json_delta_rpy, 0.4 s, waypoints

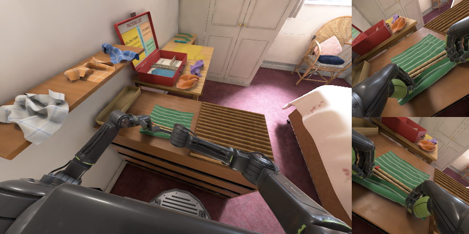R 429 97 729, 0 18 -98, 100 -4 -1, 0, tips 15 43 122, 21 55 125, 4 54 124, -12 52 122, -28 54 109. L 446 253 733, -5 -17 -98, -99 16 2, 0, tips 15 -43 124, 21 -53 126, 4 -51 125, -13 -51 121, -28 -53 109. Base. Head 12 50. Camera 97 18 1314, 63 13 -77, 21 -98 0

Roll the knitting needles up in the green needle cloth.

{"right": {"position": {"x": -10.4, "y": 1.7, "z": -13.2}, "rotation": {"roll": -0.5, "pitch": -5.9, "yaw": -0.2}, "thumb": {"thumb_x": 1.1, "thumb_y": 4.8, "thumb_z": -1.7}, "index": {"index_x": -0.8, "index_y": -3.1, "index_z": -1.6}, "middle": {"middle_x": 0.0, "middle_y": 0.1, "middle_z": -0.8}, "ring": {"ring_x": 0.0, "ring_y": 0.6, "ring_z": 0.0}, "little": {"little_x": 0.9, "little_y": 0.7, "little_z": 0.0}}, "left": {"position": {"x": -3.7, "y": 0.2, "z": 3.9}, "rotation": {"roll": -0.3, "pitch": -1.4, "yaw": 0.0}, "thumb": {"thumb_x": 1.2, "thumb_y": -4.6, "thumb_z": -1.5}, "index": {"index_x": 0.1, "index_y": 4.1, "index_z": -2.0}, "middle": {"middle_x": 0.1, "middle_y": 0.4, "middle_z": 0.2}, "ring": {"ring_x": 0.0, "ring_y": 0.1, "ring_z": 0.0}, "little": {"little_x": 0.0, "little_y": 0.1, "little_z": -0.1}}, "head": {"pan": -0.1, "tilt": 0.0}}
